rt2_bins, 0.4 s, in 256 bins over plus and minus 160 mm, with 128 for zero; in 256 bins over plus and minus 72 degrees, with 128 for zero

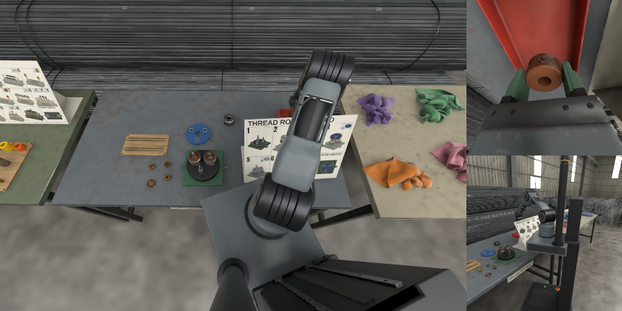R 462 -351 90, 0 1 -100, -94 35 1, 58. Base. Head -20 63. Camera 0 144 800, 43 -16 -89, -34 -94 0

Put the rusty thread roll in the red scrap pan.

0 128 128 112 128 128 128 126 128 128 128 128 128
